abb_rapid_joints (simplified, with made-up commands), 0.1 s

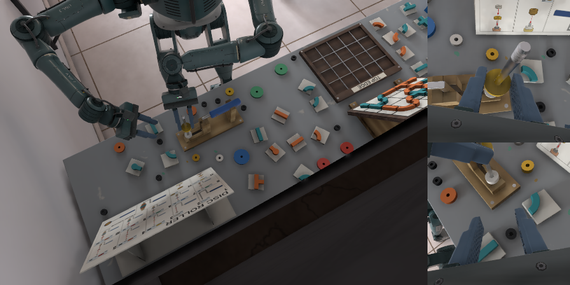R joints 105 63 -115 97 -45 51 -64, 492 -217 110, 15 68 -72, 98 -22 0, 42. L joints 89 -2 -93 91 -135 89 94, 509 -104 122, 70 -2 -71, -1 -100 1, 32. Torso joints 295. Base. Camera 897 -70 981, -34 5 -94, 21 98 -2
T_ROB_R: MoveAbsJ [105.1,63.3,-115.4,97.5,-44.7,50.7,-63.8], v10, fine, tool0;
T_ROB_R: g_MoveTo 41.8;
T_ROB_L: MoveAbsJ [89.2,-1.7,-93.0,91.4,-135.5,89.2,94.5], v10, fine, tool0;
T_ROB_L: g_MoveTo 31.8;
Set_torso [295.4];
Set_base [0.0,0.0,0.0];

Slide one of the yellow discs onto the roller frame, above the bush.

T_ROB_L: MoveAbsJ [85.9,-2.1,-96.0,90.7,-138.9,87.1,96.4], v300, fine, tool0;
T_ROB_L: g_MoveTo 22.1;
Set_base [-0.1,-0.1,0.0];
